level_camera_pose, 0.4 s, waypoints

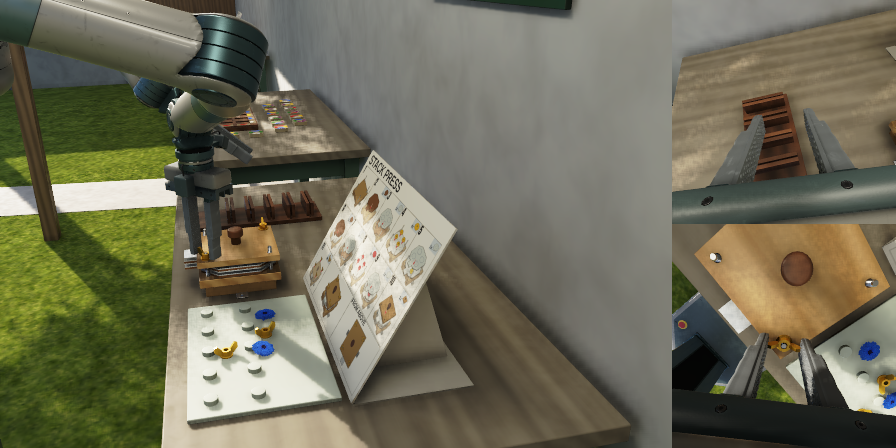R -264 499 1120, 0 100 0, 84 0 -54, 39. L -227 412 1488, 76 64 9, 12 1 -99, 50. Base. Camera 596, -1 37 93, 100 2 0
R434625530500600500584500446039 L443603622576564509512501401050 B500500500

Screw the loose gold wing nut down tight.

R434625530500600500556500417032
